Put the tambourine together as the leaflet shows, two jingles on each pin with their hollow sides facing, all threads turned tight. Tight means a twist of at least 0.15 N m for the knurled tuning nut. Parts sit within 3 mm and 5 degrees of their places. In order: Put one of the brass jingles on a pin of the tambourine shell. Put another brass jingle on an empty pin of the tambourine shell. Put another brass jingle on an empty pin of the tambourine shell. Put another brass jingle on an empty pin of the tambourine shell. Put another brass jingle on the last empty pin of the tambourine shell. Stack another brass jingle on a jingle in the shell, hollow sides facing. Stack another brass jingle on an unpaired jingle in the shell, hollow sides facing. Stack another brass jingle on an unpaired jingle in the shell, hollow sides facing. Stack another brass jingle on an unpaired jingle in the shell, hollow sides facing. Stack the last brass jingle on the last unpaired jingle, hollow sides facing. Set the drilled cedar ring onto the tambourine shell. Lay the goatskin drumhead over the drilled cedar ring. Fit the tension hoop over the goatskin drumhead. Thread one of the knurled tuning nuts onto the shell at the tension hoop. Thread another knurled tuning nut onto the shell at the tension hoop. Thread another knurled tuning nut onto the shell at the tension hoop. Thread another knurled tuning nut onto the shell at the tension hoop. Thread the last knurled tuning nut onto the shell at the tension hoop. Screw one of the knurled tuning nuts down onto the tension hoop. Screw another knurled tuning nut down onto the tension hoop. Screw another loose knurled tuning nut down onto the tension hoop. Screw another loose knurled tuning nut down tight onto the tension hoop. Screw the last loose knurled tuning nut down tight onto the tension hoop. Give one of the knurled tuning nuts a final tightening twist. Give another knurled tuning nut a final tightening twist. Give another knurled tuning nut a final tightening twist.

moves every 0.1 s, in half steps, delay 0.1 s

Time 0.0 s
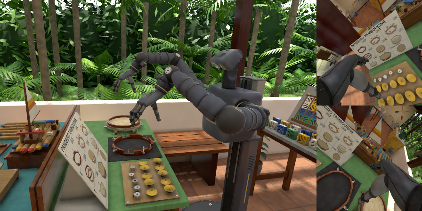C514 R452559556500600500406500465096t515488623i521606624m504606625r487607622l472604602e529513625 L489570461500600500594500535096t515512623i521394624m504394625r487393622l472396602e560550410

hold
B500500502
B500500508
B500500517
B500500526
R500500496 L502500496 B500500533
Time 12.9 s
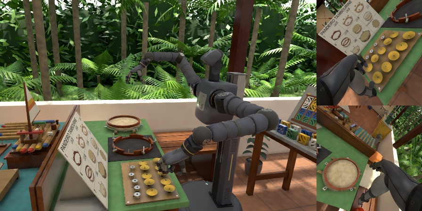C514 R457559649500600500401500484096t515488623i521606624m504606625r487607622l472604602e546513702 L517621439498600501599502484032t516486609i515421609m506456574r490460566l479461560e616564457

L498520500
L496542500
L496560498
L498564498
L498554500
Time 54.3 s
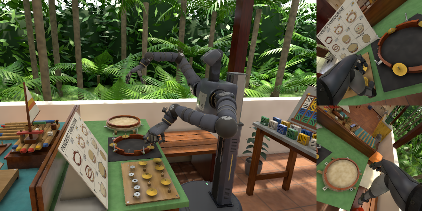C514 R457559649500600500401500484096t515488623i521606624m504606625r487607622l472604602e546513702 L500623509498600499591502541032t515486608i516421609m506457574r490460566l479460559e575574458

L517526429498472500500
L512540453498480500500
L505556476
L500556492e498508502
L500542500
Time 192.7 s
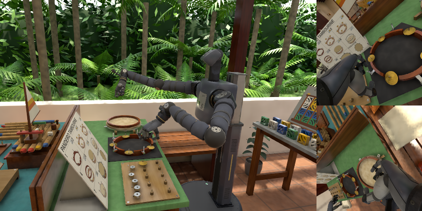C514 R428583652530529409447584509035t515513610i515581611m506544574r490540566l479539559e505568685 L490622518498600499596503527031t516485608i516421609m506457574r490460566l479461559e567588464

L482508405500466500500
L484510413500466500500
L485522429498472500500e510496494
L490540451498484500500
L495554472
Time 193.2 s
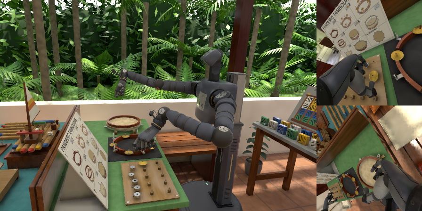C514 R428583652530529409447584509035t515513610i515581611m506544574r490540566l479539559e505568685 L485625494498600499583502555031t516485608i516421609m506457574r490460566l479461559e573586461

L498560490500498502500
L500552500
L500536502
L500522500
hold
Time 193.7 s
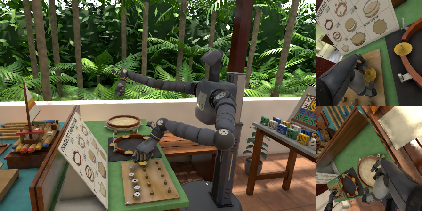C514 R428583652530529409447584510035t515513610i515581611m506544574r490540566l479539559e505568685 L484639491498600499582503558031t516485608i516421609m506457574r490460566l479461559e575590462

L500502500
hold
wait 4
Lt501492498i500505499
L502500500t501490498
Lt500497498
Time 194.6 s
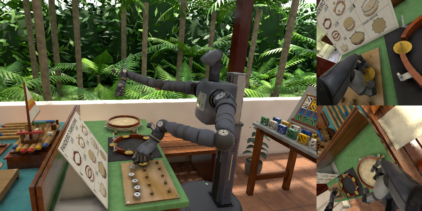C514 R428583652530529409447584509035t515513610i515581611m506544574r490540566l479539559e505568685 L485640491498600499582503557023t517479607i516425608m506457574r490460566l479461559e575591462

Lt500500499i501505500
Lt500502499i501502499
Lt500499500i500502499m500500497r500500497l500500498
Lt500498500i500502499
Lm500500497r500500497l500500497
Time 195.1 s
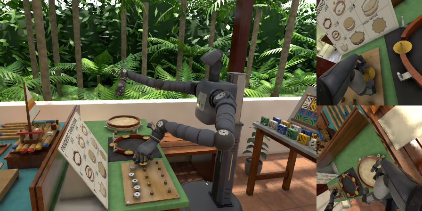C514 R428583652530529409447584509035t515513610i515581611m506544574r490540566l479539559e505568685 L485640491498600499582503557023t517480606i517427607m506456572r490460564l479461558e575591462

Lt500497500i500503500m500500497r500500497
Lm500500497l501499498
Lr500499498l500499498
L500494500
L500484500
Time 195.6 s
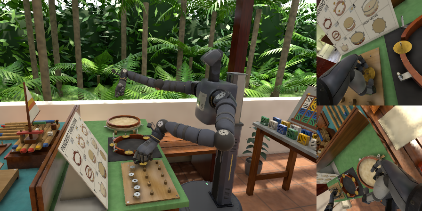C514 R428583652530529409447584509035t515513610i515581611m506544574r490540566l479539559e505568685 L485640491498600499582503557022t517479607i517428608m506457568r491459560l478460555e575591462

L500462500t500497499i501504499m500499499
L500438500
L492426510500496500500
L475426529500490498500e445488515
L456446552500482498500e412500536
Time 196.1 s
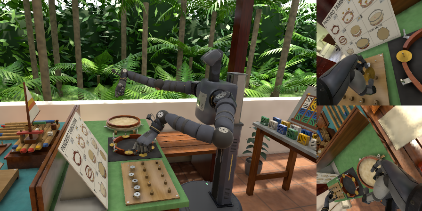C514 R428582652530529409447584509035t515513610i515581611m506544574r490540566l479539559e505568685 L483626492497600499580503559023t517479607i517428608m506456567r490459560l478460554e573588462

L439476571500474500500e389518561
L432498581498468500500e384522577
L434506579498466500500e392516585
L447520564500474500500
L468544541500486500500
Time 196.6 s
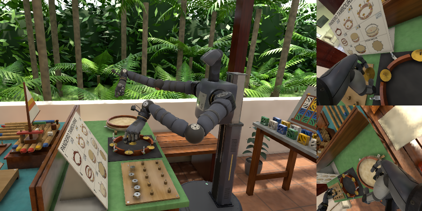C514 R428583652530529409447584510035t515513610i515581611m506544574r490540566l479539559e505568685 L467622511499600498562502578023t517479607i517428608m506456567r490459560l478460554e546591478

L485554519
L496544506
L500528500
L500512500
L500504500
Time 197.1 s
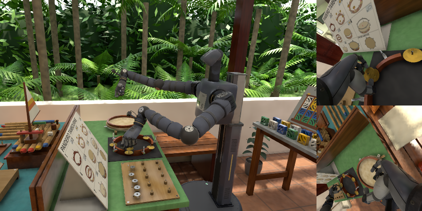C514 R428583652530529409447584509035t515513610i515581611m506544574r490540566l479539559e505568685 L464632515499600498559502581023t517479607i517428608m506456567r490459560l478460554e541596485

hold
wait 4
L500500500
L496502502
L496506502
L498508502
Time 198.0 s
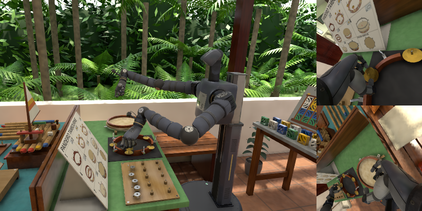C514 R428583652530529409447584509035t515513610i515581611m506544574r490540566l479539559e505568685 L463633516499600498559502580023t517479607i517428608m506456567r490459560l478460554e541596485

L500510500
L500510498
L500510498
L500512500
L500510500
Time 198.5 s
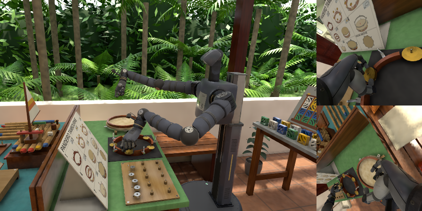C514 R428583652530529409447584509035t515513610i515581611m506544574r490540566l479539559e505568685 L463636515499600498559502580023t517479607i517428608m506456567r490459560l478460554e541598486

L500510500
L500508500
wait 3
Lt500498499i500502499
Lt500501500i500501500
Lt500502500i500498500
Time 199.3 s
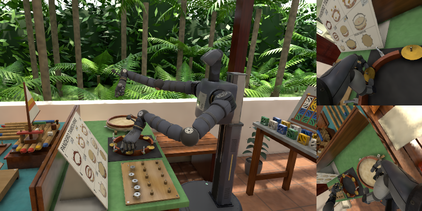C514 R428583652530529409447584509035t515513610i515581611m506544574r490540566l479539559e505568685 L463638515499600498559502580023t517479607i517428608m506456567r490459560l478460554e542598486

Lt500503500i500497500
Lt499505501i499494500m500500501r500500501l500500501
Lt498507504i498492504m500501504r500500502l500500502
Lt499505504m500501505r500501504l500500503
Li499497503m500500505r500501504l500500502
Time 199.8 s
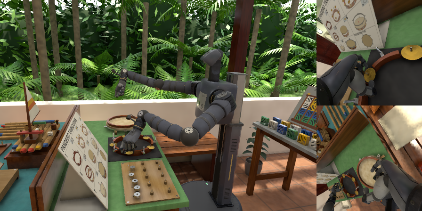C514 R428583652530529409447584509035t515513610i515581611m506544574r490540566l479539559e505568685 L463638515499600498559502580033t515486609i515420611m506456570r491459562l478460556e542598486

L502492500m500500503r500500502l500500502
L502476500m500500502r500500502l501501502
L500456500e492476494
L500438502
L498426508
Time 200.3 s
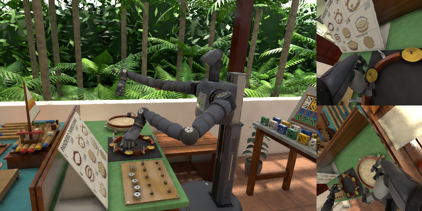C514 R428583652530529409447584509035t515513610i515581611m506544574r490540566l479539559e505568685 L463633515499600498559502580035t515488611i515418612m506456574r491460565l479461559e541596485

L497420516
L495424522
L493434528
L495450526e477472517
L497466518e486470507
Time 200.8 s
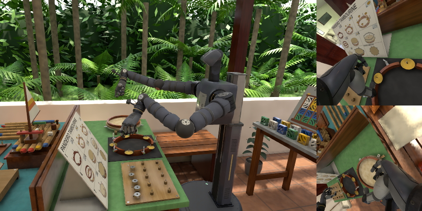C514 R428583652530529409447584509035t515513610i515581611m506544574r490540566l479539559e505568685 L462613520499600498559502580035t515488611i515418612m506456574r491460566l479461559e535588489

L498480510e492480504
Le496492502
hold
hold
hold
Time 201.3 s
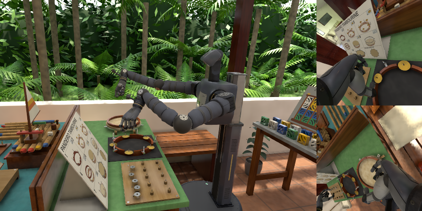C514 R428583652530529409447584509035t515513610i515581611m506544574r490540566l479539559e505568685 L461608523499600498559502580035t515488611i515418612m506456574r491460566l479461559e532584490

Lt504498501i500497501m500500501
Lt528484503i501482503m499501515r500501504l500500502
Lt548463496i505459499m498471545r498491534l500501514
Lt548444480i507453490m498419543r493450554l492480540
Lt523436466i508461482m499399512r493406531l482437536
Lt492443466i507483488m500427485r494408494l481422510
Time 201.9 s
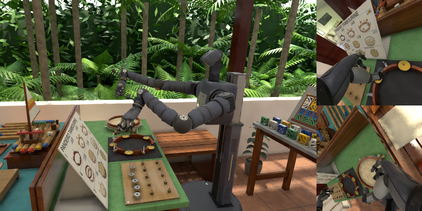C514 R428583652530529409447584509035t515513610i515581611m506544574r490540566l479539559e505568685 L461608523499600498559502580037t565453608i519378612m504424622r488449605l479460580e532584490

Li505493493r498447477l488441485
Li503496496m500490491l498478487
Lt493496499i501497498m500494493r500495495l500492493
Rt504502501i500503501m500500501 Lt497499502i500499499l500496496
Rt527516503i500518504m499499515r500499505l500500501 Lt498500501
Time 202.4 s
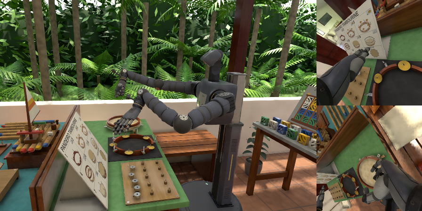C514 R428583652530529409447584509035t515513610i515581611m506544574r490540566l479539559e505568685 L461608523499600498559502580029t557396574i527357597m504349605r482356599l460380588e532584490

Rt548536496i503538501m498529545r498509535l500499513
Rt548556481i507547492m497582543r493551553l492521540 Lt495498500l501500500
Rt524564467i508536487m499600511r493595529l481564537 Lt499499499
Rt492557466i508519488m500572484r495586498l480580508 Lt499499499l500501500
Ri505509492r499547482l489555488 Lt502501500
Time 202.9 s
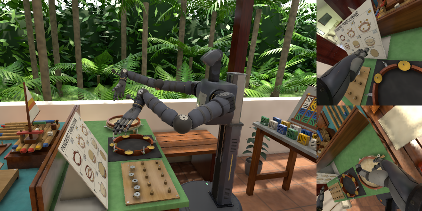C514 R428583652530529409447584509042t574569595i521633607m503619624r484592621l471563602e505568685 L461608523499600498559502580029t553395575i526357597m504347602r482355598l461378587e532584490

Rt487516491i503506493m501510491r500515489l498520488 Ll500501500
Rt494505498m500506495r500507493l501507494 Ll499497496
Rt497501501m500504496r500506494l501505495 L500498510504498502500
R502504498t498500501m500502498 L499494526512494505500l499496495e494490506
R502508498 L498490550522486507500e488474509
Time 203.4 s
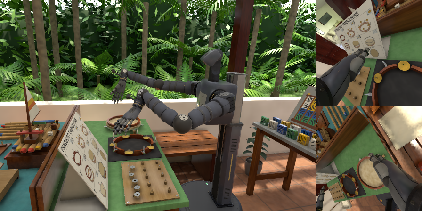C514 R428583652530529409447584509029t557604574i527643597m504652603r483643599l460621587e505568685 L461608524498600499559502581029t555396575i526357597m504347602r482355598l461380589e532584490

R502512496m500501499 L494484576534480512500e481468517
R504514494 L494482592541476514500e481468519
R506516494 L494482596543474514500e481468521
R506520492 L495482598543474514500e481482527
R504524490 L495484598543474514500e480504535
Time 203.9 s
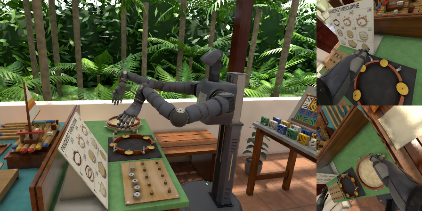C514 R429586651530529409447584510030t555604574i527643596m504653602r483645597l461623585e506572687 L459604545485595528544481588029t555396575i526357597m504347602r482355598l460380589e528576495

R504526492 L493484598545474514500e482522539
R504526494 L493486600545474514500e484530541
R504524494 L495484600543474514500e484530545
R504522496 L495484600543472514500e486532549
R502520496 L495486600545472514500e488534553
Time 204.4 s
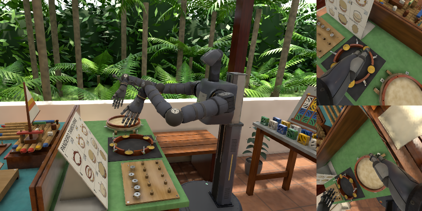C514 R430593649530529409447584510030t555604574i527643596m504653602r483645597l461623585e508577689 L457599574463573557527449582029t555396575i526357597m504347602r482355598l460380589e523581506

R502520498 L495486602545474514500e489534556
R502518498 L495488600543474514500
R500514498 L496488596543474516500e502568580
R500512500 L498500580537478514500e518594593
R500512500 L499518556524486507500e526584579
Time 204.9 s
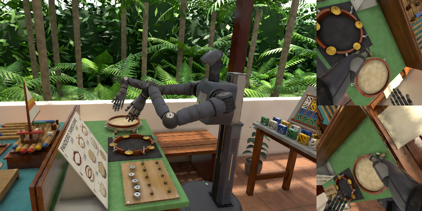C514 R431598648530529409447584509030t555604574i527643596m504653602r483645597l461623585e509580690 L455594602439540569517422560029t555396575i526357597m504347602r482355598l460380589e521593523

R500508500 L499528530512492503500e522554547
R500504498 L499530512e515532517
R500504498 L500524502
L500512500500500502500
R502502500 L500504500
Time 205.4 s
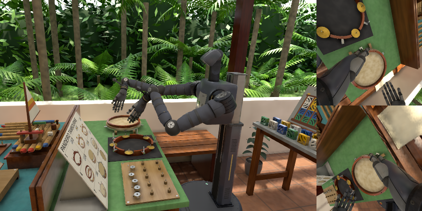C514 R430600648530529409447584509030t555604574i527643596m504653602r483645597l461623585e509581690 L454599610433530568516416552029t555396575i526357597m504347602r482355598l460380589e525606535

hold
hold
hold
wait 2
R502516498 L502518500
R502534496 L502538498
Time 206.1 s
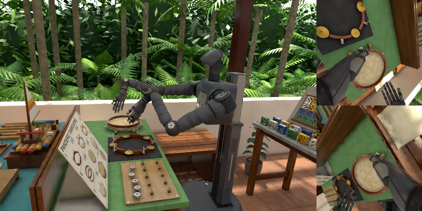C514 R431601648530529409447584509030t555604574i527643596m504653602r483645597l461623585e509582690 L454600610433529568516416552029t555396575i526357597m504347602r482355598l460380589e526607535

R502538498 L502540498
R500528498 L500530500
R502516498 L500518502
R504506494 L498506504
R506502490 L494500510
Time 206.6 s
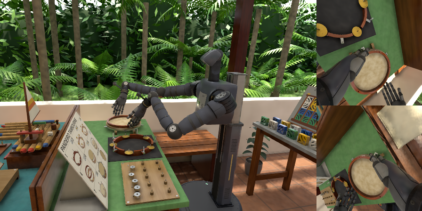C514 R431608648530529409447584509030t555604574i527643596m504653602r483645597l461623585e510586690 L454608610433529568516416552029t555396575i526357597m504347602r482355598l460380589e528611534

R509500486 L491500514
R509500488 L493500514
R509498488 L493498512
R507498488 L494498510m500500501
R506498490 L494498510
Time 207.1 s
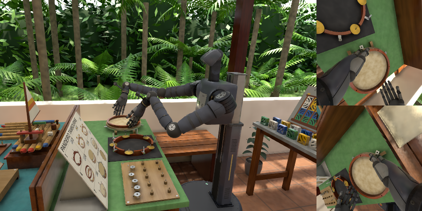C514 R433608645530530409447584510031t555604574i527643596m504655600r483647595l461623585e512588692 L452608613433530568516416552030t555396575i526357597m504345600r482353595l460380589e527610537

R504488492r499498503 L496488508
R502474492m500497504r499497504e498486504 L500474506m500501502r500504504e490484502
R502454490 L502452502r500504505e486474499
R505440484m500495506r500497504 L504438494e484472499
R512448463496496500500m501496505r500496504 L513448475504498502500m500503504e495490488
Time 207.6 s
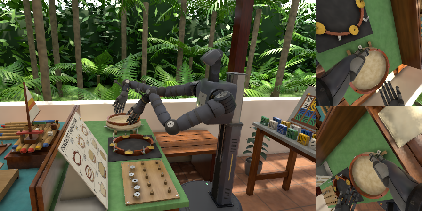C514 R434600643529530409446584511031t555604574i527643596m504656599r482648594l461623585e511584693 L452600613433531568515417553031t555396575i526357597m504344599r482353594l460380589e524605538

R517468437496492498500m501496505 L520468451504494502500m500504504r500506507e507512474
R520484419496490498500m500495505r500495505 L525484435504492502500e516526465
R522494411498488498500m500496505r500495506 L527494429504492502500m500503503e520532459
R524500411498488498500m500495506 L529498429504494502500m500505504r500506507e524532457
R524498411496490498500m500494507 L529498429502492502500m500505505r500507507
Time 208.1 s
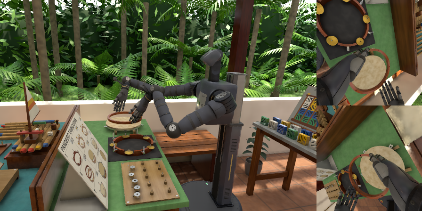C514 R438596625536531412446584507031t555604574i527643596m504655600r482647595l461623585e509585688 L459596596428531563511416554030t555396575i526357597m504345600r482353595l460380588e528610528

R524498411496490498500r500494507 L529498429502492502500r500507507
R524500409496490498500r500493508 L529498431504492502500m500502503r500507507
R524500409496488498500 L529498431504492504500m500503503
R526500409496488498500 L527498429504492504500m500504504r500507508
R526498407496490496500m500495505r499493507 L527498429504492504500m500505505
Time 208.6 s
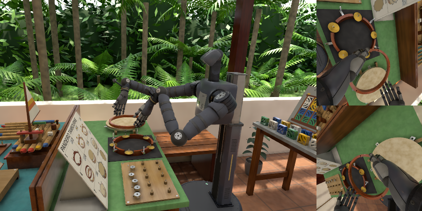C514 R443596605542531415445583503030t555604574i527643596m505654601r483646597l461623585e506587681 L466596577424531557507417555030t555396575i526357597m504346601r482355596l460380588e533614519

R526498407496490496500 L527500431504492504500m500503504e536526464
R526498409494488498500m500494505 L527498431504494504500r501507508e538526466
R528500409494488498500 L527498431504494502500e538520460
R528500407496490496500m500494506r500494507 L527498431504492504500m500505506e538514456
R528498407496490496500 L527498431504492504500r500508509e542512454
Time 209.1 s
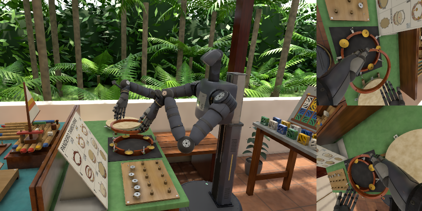C514 R449596583549531419445583499029t555604574i527643596m505652602r482645597l461623585e502587669 L474596557420532550502417556030t555396575i526357597m505346601r482354596l460379588e542619508

R528498409496490496500 L527498431504492504500e544512456
R528500411496490496500m499494507 L525500435504492504500r500508508e546512458
R523508425496490496500r500494506 L518508447504494504500r501509509e546514464
R519516441496492496500r500495506 L514516463504496504500m499505505r500509508
R516522463m500495505r500494506 L507522482r500508507
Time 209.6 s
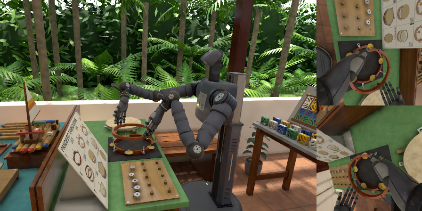C514 R454597563555532423445583495030t555604574i527643596m504653602r482645598l461623585e499586654 L481597539416532544498417556030t555396575i526357597m505347602r483355597l460379588e552621496

R511522482 L500522498
R510514492r501492507 L496514506r501508508
R508506492r501494506 L496506506m500504505r500507507
R508502490m500495506
Rr500494507 Lr500507508
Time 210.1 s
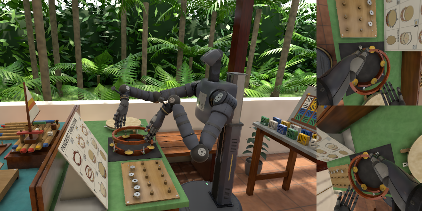C514 R454601561555531423445583495030t555604574i527643596m505653602r483645597l461623585e499588652 L482601537416532543497417556030t555396575i526357597m504347602r482356597l460379588e558624494

Rm499495506r500494507
Lm499504504r501508508l500501501
Lr500508508l500498497
Rm499495505
Lr500507507
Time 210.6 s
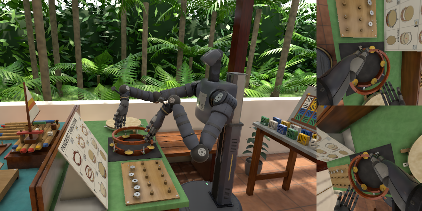C514 R454601560555531423445583495030t555604574i527643596m504654602r482646597l461623585e499588652 L482601537416532543497417556029t555396575i526357597m504347603r482356598l461380589e558624494

hold
Rm499495506
hold
R510500490 L498500504
R511504488494496498500r500493506 L500504504504500506500m500503503r501506507
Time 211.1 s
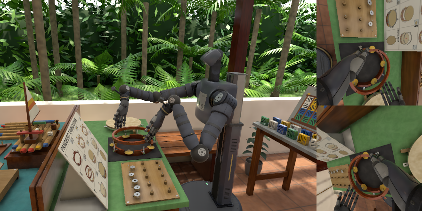C514 R455601560555531423445583495030t555604574i527643596m504654602r482646597l461623585e499588652 L482601536416532543497417556029t555396575i526357597m504347602r482356598l461379588e558624494

R511510488m500494506 L498508504
R508512490r500493507 L498512506
R508514492m500495505r500492508 L496514506r501507507
R508516492 L496514506m500504505r501506507
R508516492 L496514506r501507507
